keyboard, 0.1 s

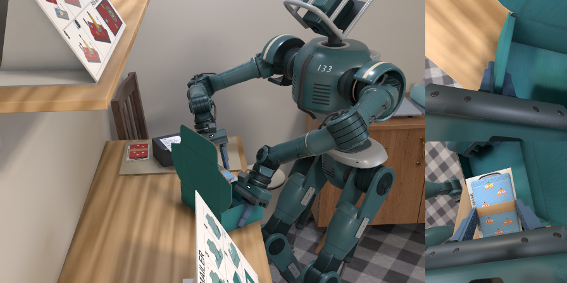R -5 777 1471, 21 91 -36, -87 1 -50, 69. L 62 866 1310, -44 85 -29, -55 1 84, 9. Base. Camera 1670, -1 42 91, 100 2 0

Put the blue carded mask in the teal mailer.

R> d1 f15 s13 q1 x11 L> x5
